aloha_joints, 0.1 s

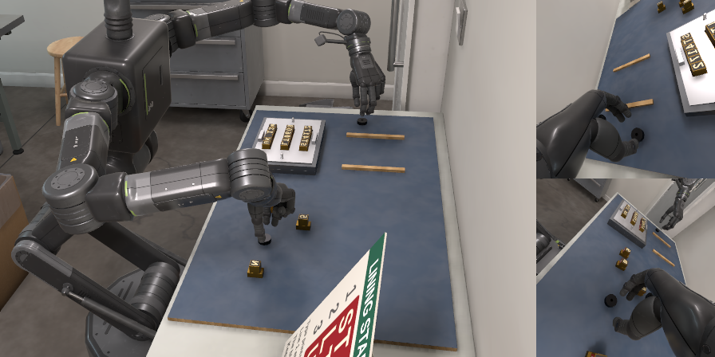R joints 84 75 -69 87 121 -85 -68, 442 -394 943, 0 1 -100, 16 99 0, 38, tips 15 20 124, 24 73 125, 6 73 125, -10 40 66, -22 39 60. L joints 101 37 -94 70 116 -60 -36, 608 151 945, 0 0 -100, -44 90 0, 38, tips 15 -20 124, 24 -73 125, 6 -73 126, -10 -40 66, -21 -39 60. Torso joints 233. Base. Camera 633 -1305 1670, -16 82 -55, 99 17 -5
[1.765, 0.644, -1.639, 1.228, 2.016, -1.044, -0.636, 0.40, 0.015, -0.020, 0.124, 0.024, -0.073, 0.125, 0.006, -0.073, 0.126, -0.010, -0.040, 0.066, -0.021, -0.039, 0.060, 1.460, 1.308, -1.210, 1.511, 2.112, -1.490, -1.194, 0.39, 0.015, 0.020, 0.124, 0.024, 0.073, 0.125, 0.006, 0.073, 0.125, -0.010, 0.040, 0.066, -0.022, 0.039, 0.060, 0.233, 0.000, 0.000, 0.000]

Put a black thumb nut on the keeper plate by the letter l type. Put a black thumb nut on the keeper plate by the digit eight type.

[1.732, 0.647, -1.632, 1.214, 2.012, -1.030, -0.667, 0.40, 0.015, -0.020, 0.125, 0.024, -0.073, 0.125, 0.006, -0.073, 0.125, -0.010, -0.041, 0.066, -0.021, -0.039, 0.060, 1.425, 1.327, -1.218, 1.580, 2.106, -1.426, -1.172, 0.39, 0.015, 0.020, 0.124, 0.024, 0.073, 0.125, 0.006, 0.074, 0.125, -0.010, 0.040, 0.066, -0.022, 0.039, 0.060, 0.232, 0.000, 0.000, 0.000]
